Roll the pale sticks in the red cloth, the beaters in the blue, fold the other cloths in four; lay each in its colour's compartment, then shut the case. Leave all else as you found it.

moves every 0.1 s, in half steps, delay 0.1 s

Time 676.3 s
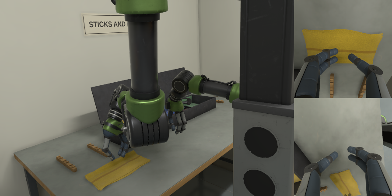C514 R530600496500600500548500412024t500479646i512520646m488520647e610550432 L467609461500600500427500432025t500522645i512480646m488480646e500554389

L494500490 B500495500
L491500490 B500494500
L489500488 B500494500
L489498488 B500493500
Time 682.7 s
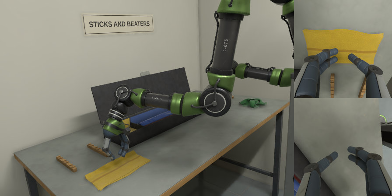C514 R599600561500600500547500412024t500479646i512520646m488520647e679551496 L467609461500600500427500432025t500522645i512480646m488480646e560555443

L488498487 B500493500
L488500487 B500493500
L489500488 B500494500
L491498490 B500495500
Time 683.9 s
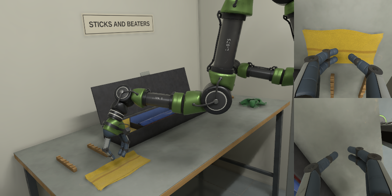C514 R603600564500600500547500412024t500479646i512520646m488520647e682550499 L467609461500600500427500432025t500522645i512480646m488480646e562554446

hold
hold
L503504500t500505500i500495500m500495500
L501510501t500510500i500489500m500489500
L503518503i500490500
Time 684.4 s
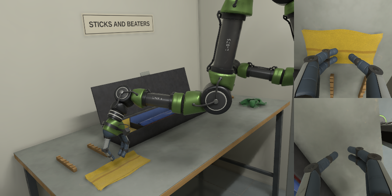C514 R603600564500600500547500412024t500479646i512520646m488520647e682550499 L467609461500600500427500432029t500524645i512478646m488478646e562554446

L503524503
L503526503
L503526503
L503526503
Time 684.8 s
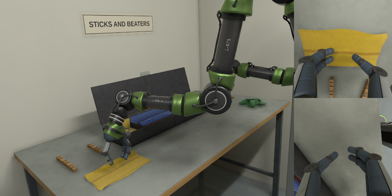C514 R603600564500600500547500412024t500479646i512520646m488520647e682550499 L467614461500600500427500432045t500532645i512469647m488469646e562554446

L503524503
L501524501
L501520501
L501520499
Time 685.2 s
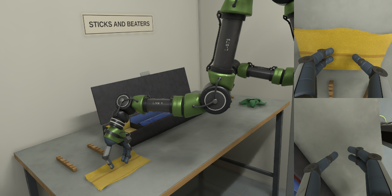C514 R603600564500600500547500412024t500479646i512520646m488520647e682550499 L467618462500600500427500432046t500532645i512469647m488469646e561554447

L501518499
L501516499
L501512499
hold
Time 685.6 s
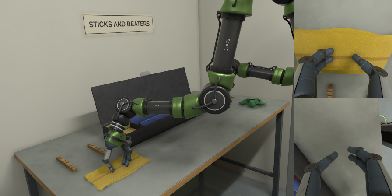C514 R603600564500600500547500412024t500479646i512520646m488520647e682550499 L467621462500600500427500432046t500532645i512469647m488469646e561554447

hold
hold
Lt500496500i500504500m500504500
hold
Lt500496500i500504500
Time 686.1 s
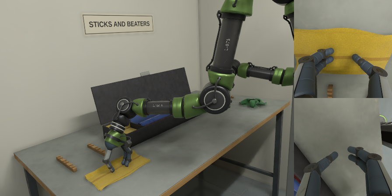C514 R603600564500600500547500412024t500479646i512520646m488520647e682550499 L467621462500600500427500432043t500530645i512470646m488470646e561554447

Lt500496500i500504500m500504500
Lt500496500i500504500m500504500
Lt500496500i500504500
Lt500496500i500504500m500504500
Lt500496500i500504500m500504500
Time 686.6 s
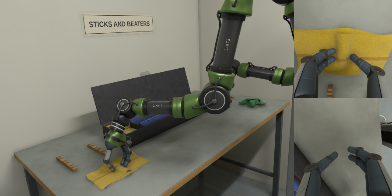C514 R603600564500600500547500412024t500479646i512520646m488520647e682551499 L467621462500600500427500432034t500525645i512475646m488475646e561554447

Lt500496500i500504500
Lt500496500i500504500m500504500
Lt500496500i500504500m500504500
Lt500496501i500504501
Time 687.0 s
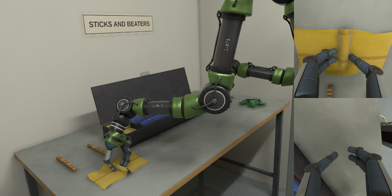C514 R603600564500600500547500412024t500479646i512520646m488520647e682551499 L467621462500600500427500432027t500522645i512478646m488478646e561554447

Lt500496501i500504501m500504501
Lt500496500i500504500
Lt500494500i500505500m500504500
Lt500494500i500505500m500506500
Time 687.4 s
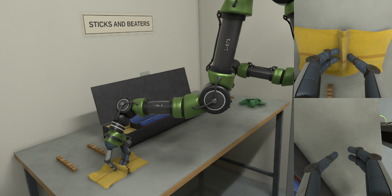C514 R603600564500600500547500412024t500479646i512520646m488520647e682551499 L467621462500600500427500432019t500518646i512482647m488482647e561554447

Lt500495500i500505500
Lt500495500i500505500m500505500
Lt500494500i500505500m500506500
Li500506500m500506500
